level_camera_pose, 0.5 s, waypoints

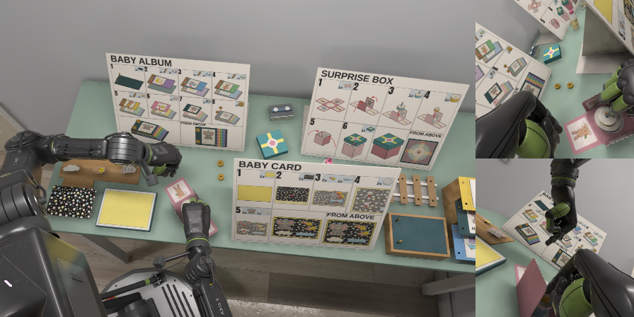R -141 1096 339, -13 82 55, -6 -56 82, 0, tips 21 44 80, 18 44 123, 6 44 75, -10 40 66, -22 38 59. L -196 1046 428, -3 99 -15, -79 -12 -60, 0, tips 21 -44 80, 17 -47 124, 6 -44 74, -10 -40 66, -23 -38 59. Base. Camera 1147, 0 91 42, 100 0 0
R465774335487582555494444582000t500500500i500500500m500500500r500500500l500500500 L451761357497599485421488440000t500500500i500500500m500500500r500500500l500500500 B500500500

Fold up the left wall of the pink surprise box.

R465775335488583555494444583000t500500499i501494498m500500499 L446781362495599488432488428000t501500500r500500501
